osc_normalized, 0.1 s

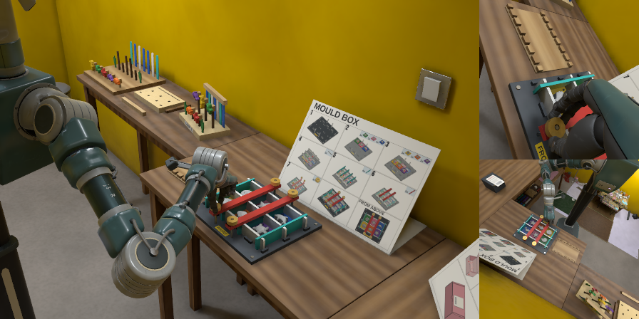R 381 -301 75, 0 0 -100, 91 41 0, 19, tips 10 30 124, 25 63 125, 5 65 125, -10 43 56, -22 42 50. Base. Camera -449 -973 833, 70 50 -50, 59 -81 2

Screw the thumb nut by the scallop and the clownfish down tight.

[0.000, 0.003, 0.000, 0.002, -0.001, -0.072, 0.91, 0.000, 0.000, 0.000, 0.000, 0.000, 0.000, 0.000, 0.000, 0.000, 0.000, 0.000, 0.000, 0.000, 0.000, 0.000, 0.000, 0.000, 0.000]
